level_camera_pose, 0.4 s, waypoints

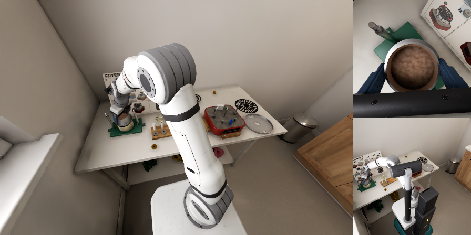R -325 497 493, -35 93 15, 39 0 92, 83. Base. Head -14 46. Camera 608, 0 72 70, 100 0 0
R419624373465593515539500592083 B500500500 E500500

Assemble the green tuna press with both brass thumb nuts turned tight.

R419629373465593515539500592074
